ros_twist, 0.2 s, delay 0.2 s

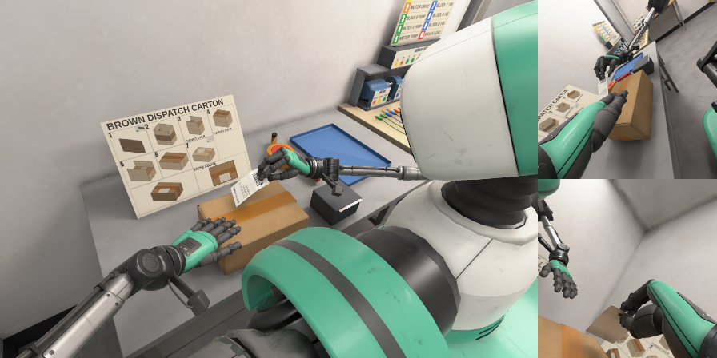R 461 -21 196, 27 89 -37, 16 34 93, 0, tips 15 41 124, 24 50 125, 5 52 125, -10 42 56, -22 42 51. L 324 204 132, 11 -18 -98, -42 88 -21, 30, tips 56 -104 74, 27 -143 97, 4 -154 102, -18 -145 97, -40 -123 85. Base. Camera 0 312 692, 59 -46 -66, -56 -83 7

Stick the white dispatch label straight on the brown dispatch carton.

right_twist: {linear: {x: 0.015, y: 0.014, z: -0.007}, angular: {x: 0.00, y: 0.02, z: 0.25}}
right_gripper: {position: 0.000}
right_thumb: {thumb_x: 0.000, thumb_y: 0.000, thumb_z: 0.000}
right_index: {index_x: 0.000, index_y: 0.000, index_z: 0.000}
right_middle: {middle_x: 0.000, middle_y: 0.000, middle_z: 0.000}
right_ring: {ring_x: 0.000, ring_y: 0.000, ring_z: 0.000}
right_little: {little_x: 0.000, little_y: 0.000, little_z: 0.000}
left_twist: {linear: {x: 0.000, y: 0.000, z: 0.000}, angular: {x: 0.00, y: 0.00, z: 0.00}}
left_gripper: {position: 0.029}
left_thumb: {thumb_x: 0.000, thumb_y: 0.000, thumb_z: 0.000}
left_index: {index_x: 0.000, index_y: 0.000, index_z: 0.000}
left_middle: {middle_x: 0.000, middle_y: 0.000, middle_z: 0.000}
left_ring: {ring_x: 0.000, ring_y: 0.000, ring_z: 0.000}
left_little: {little_x: 0.000, little_y: 0.000, little_z: 0.000}
cmd_vel: {linear: {x: 0.000, y: 0.000}, angular: {z: 0.00}}
